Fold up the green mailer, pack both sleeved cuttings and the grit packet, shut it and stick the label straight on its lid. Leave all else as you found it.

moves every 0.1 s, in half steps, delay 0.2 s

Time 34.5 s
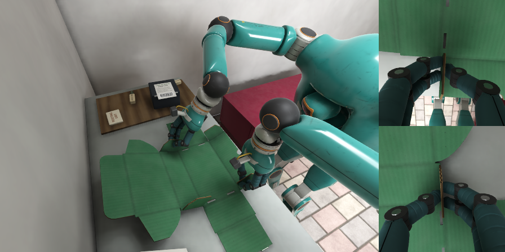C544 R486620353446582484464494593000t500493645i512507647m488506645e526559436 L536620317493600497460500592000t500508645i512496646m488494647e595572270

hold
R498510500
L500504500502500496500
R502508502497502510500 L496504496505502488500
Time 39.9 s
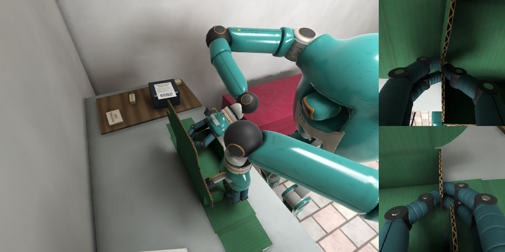C544 R498626357420553473467498595000t500493645i512507646m488507647e525568440 L526626312505600503462499592000t500508645i512494647m488495645e589569276

L498500498t500503500i500497500m500497500
L498498498t500504500i500496500m500496500
L498496496t500512500i500487499m500487501
L498494496t500509500i500489499m500489501
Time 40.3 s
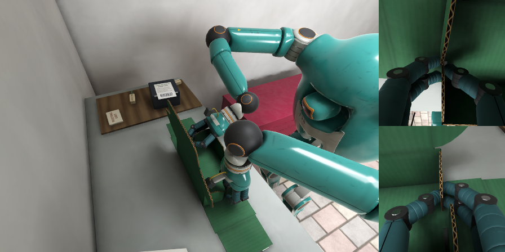C544 R498626357420553473467498595000t500493645i512507646m488507647e525568440 L526626312505600502461500592002t500511645i512491648m488493645e589569276

L498486498500500502500m500491501
L500452498501500516500
L504420492504502530500
L510420463516502529500
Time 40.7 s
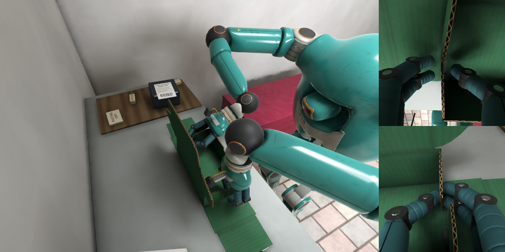C544 R498626357420553473467498594000t500493645i512507646m488507647e525568440 L526624311504600502461500592022t500521645i512481647m488482646e589568276

L514442435529502522500
L519480415535502512500
L523512407534502506500e577522449
L523536407532502502500e564524462
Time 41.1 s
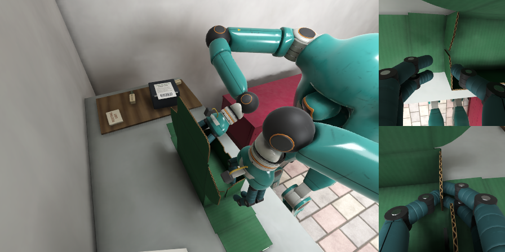C544 R498626357420554473467498594000t500493645i512507646m488507647e525568440 L527610307486598510464486592024t500521645i512480647m488481646e603563264

L525546410526502500500e554530471
L523550417522500501500
L522552425520500501500
L515550445514500501500
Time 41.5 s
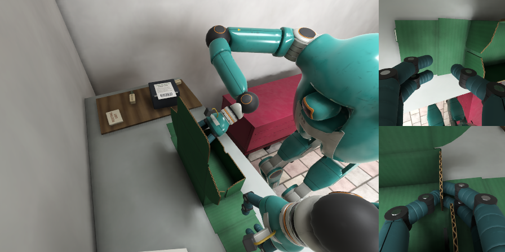C544 R498626357420554473467498594000t500493645i512507646m488507647e525568440 L532614285481592535467460585024t500521645i512480647m488481646e617569255

L510552467
L503542486
L500532496
L498518500
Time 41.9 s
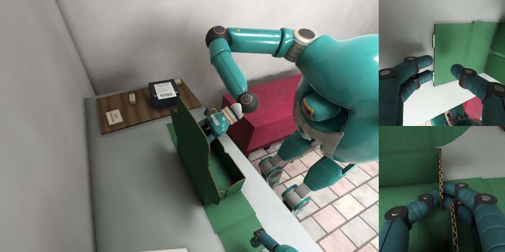C544 R498626357420554473467498594000t500493645i512507646m488507647e525568440 L536624274481587545467451581024t500521645i512480647m488481646e622575253

Li500499500
Lm500498501
hold
L498506504i500497501m500497501
R502522502504500502500 L493502516
R502520502 L490500529i500496501m500496501
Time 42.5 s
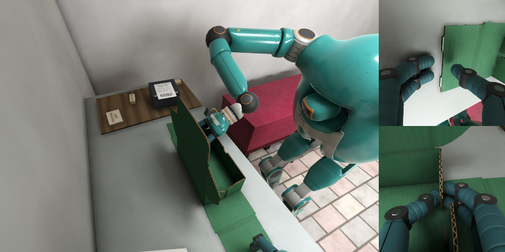C544 R498626357420554473467498594000t500493645i512507646m488507647e525568440 L536628273481588544467452581022t500521645i512482646m488482646e622577253

L488502531i500497501m500497501
L490502527i500497501m500497501
L491502519
L495502514
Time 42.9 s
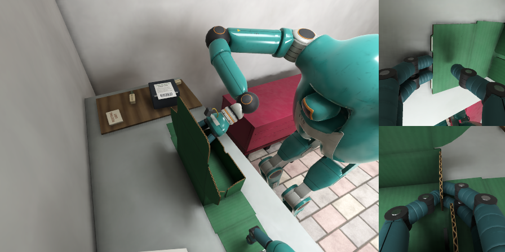C544 R498626357420553473467498595000t500493645i512507646m488507647e525568440 L535627277481588544467452581024t500521645i512480646m488480646e620577253

L495500510i500501501m500501501
L496498508i500503500m500503500
L496492508i500505500m500505500
L494486508i500506499m500506499
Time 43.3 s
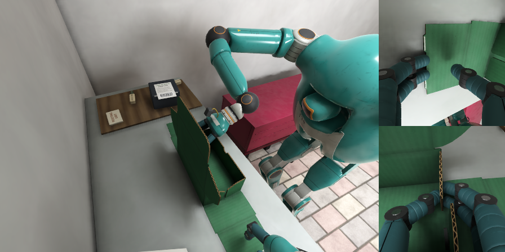C544 R498626357420553473467498594000t500493645i512507646m488507647e525568440 L534627279481588544466452581029t500521645i512475647m488475647e620576254

L495478510504502500500i500507499m500508499
L493474512506502502500i500509498m500509498
L491470519i500510498m500510498
L489466523504500502500i500511497m500511497
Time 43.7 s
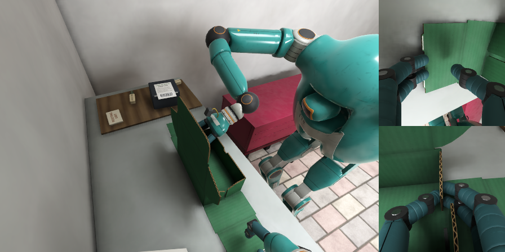C544 R498626357420553473467498594000t500493645i512507646m488507647e525568440 L534624279481588544466452581030t500521645i512474648m488474648e619575254

L486468529i500512497m500512497
L484472535i500513496m500513496
L482476541i500512497m500512497
L482484541t500502501i500507498m500508498
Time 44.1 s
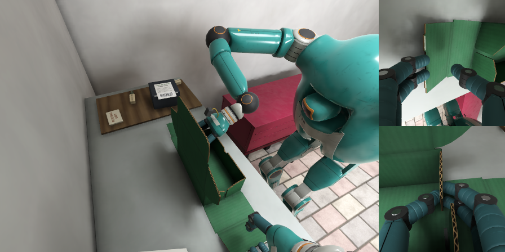C544 R499626357420553473467498594000t500493645i512507646m488506647e525568440 L533617281481587545466451580027t500521645i512476647m488476647e618573254

L486494533m500502500
L491496519t500504500i500495501m500495501
L502490494t500507500i500488502m500488502
L512486471t500502499i500490502m500490502
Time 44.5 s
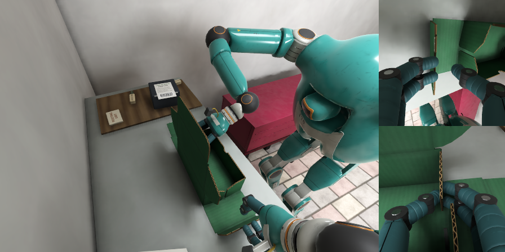C544 R499626357420553473467498595000t500493645i512507646m488506647e525568440 L530612288481587546467450580017t500522646i512488644m488488644e615572256

L521502455t500505500i500488502m500488502
L529530450i500492501m500492501e533502486
L530558462
L525566483m500497500
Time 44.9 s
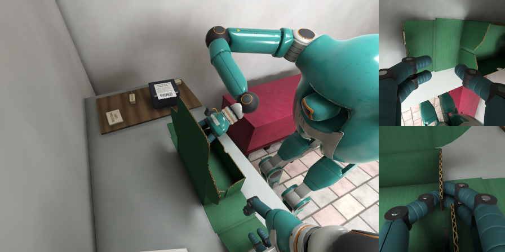C544 R499626357420553473467498595000t500493645i512507646m488506647e525568440 L533610284481587546467450580032t500527645i512477646m488477646e618571255

L516548493
hold
L498502500
L498502500
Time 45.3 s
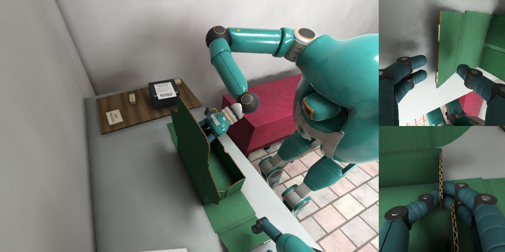C544 R499626357420553473467498595000t500493645i512507646m488506647e525568440 L538622278481586546467450580041t500529646i512472646m488471646e624574252

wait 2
L498502498
hold
L498502498
hold
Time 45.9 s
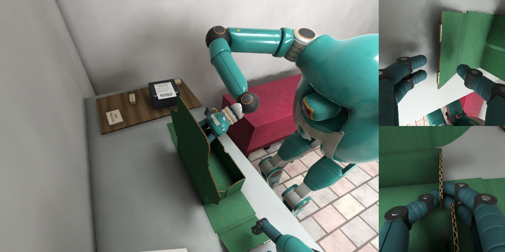C544 R499626357420553473467498594000t500493645i512507646m488506647e525568440 L538622278481587546467450580041t500530646i512472646m488471646e624574252

hold
R504518504504500504500 L497516514
R506516504502500506500 L494526530
R506516504502500506500 L488522543
L481508549
L481502549
